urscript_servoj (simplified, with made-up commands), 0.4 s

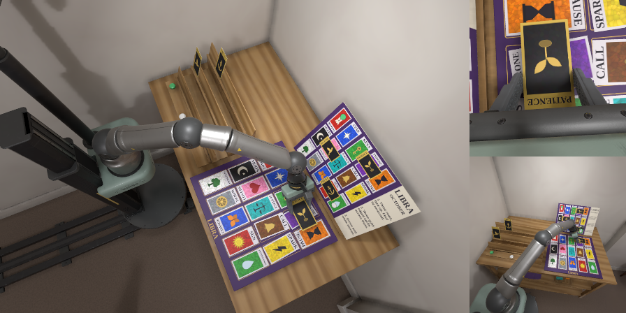R joints 31 58 -6 52 -27 55 -110, 617 -501 838, 0 -53 -85, -100 1 0, 67. Torso joints 391. Camera 301 -595 1860, 16 35 -92, 91 -41 0
servoj([0.5396, 1.0079, -0.1027, 0.9083, -0.4668, 0.9585, -1.9240])
rq_move(100)
set_torso([0.391])

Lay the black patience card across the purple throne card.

servoj([0.5387, 1.0156, -0.1049, 0.9156, -0.4688, 0.9454, -1.9156])
rq_move(79)
